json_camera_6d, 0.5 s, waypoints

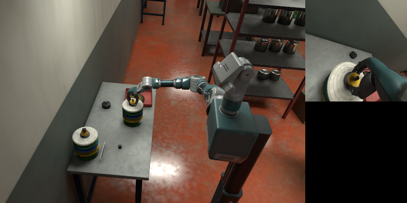R -143 -2 1666, -8 77 64, -82 -42 40, 35, tips 9 17 124, 25 67 126, 7 67 127, -10 43 56, -22 42 51. Base. Camera 1246, 6 -78 -63
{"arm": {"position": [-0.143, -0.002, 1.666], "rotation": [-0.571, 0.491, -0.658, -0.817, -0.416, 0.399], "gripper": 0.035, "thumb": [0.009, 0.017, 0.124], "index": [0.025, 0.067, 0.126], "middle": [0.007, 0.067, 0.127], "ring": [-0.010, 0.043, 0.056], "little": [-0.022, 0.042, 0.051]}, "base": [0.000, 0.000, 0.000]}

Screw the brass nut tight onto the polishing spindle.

{"arm": {"position": [-0.141, -0.002, 1.666], "rotation": [-0.583, 0.486, -0.651, -0.809, -0.420, 0.411], "gripper": 0.051, "thumb": [0.011, 0.008, 0.124], "index": [0.025, 0.080, 0.125], "middle": [0.007, 0.080, 0.126], "ring": [-0.010, 0.042, 0.059], "little": [-0.021, 0.041, 0.053]}, "base": [0.000, 0.000, 0.000]}
